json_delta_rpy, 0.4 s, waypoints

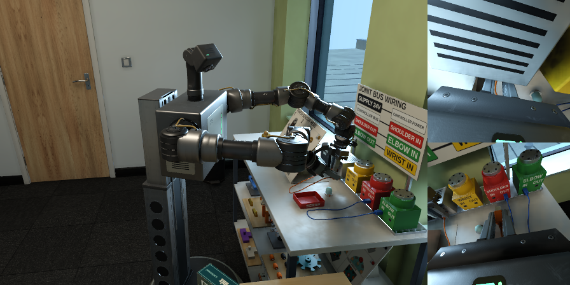R 613 85 957, 77 29 -57, 35 -94 -1, 16. L 624 363 852, -14 -6 -99, 40 -91 0, 16. Base. Camera 504 -1197 1601, -28 88 -38, 95 30 -2

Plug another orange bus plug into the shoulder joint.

{"right": {"position": {"x": 0.3, "y": 0.5, "z": -0.4}, "grip": 0.00}, "left": {"position": {"x": 7.5, "y": 3.1, "z": 0.9}, "rotation": {"roll": 0.3, "pitch": -0.7, "yaw": 0.1}, "grip": 0.00}, "base": {"forward": 0.1, "left": 0.0, "turn_left": 0.0}}
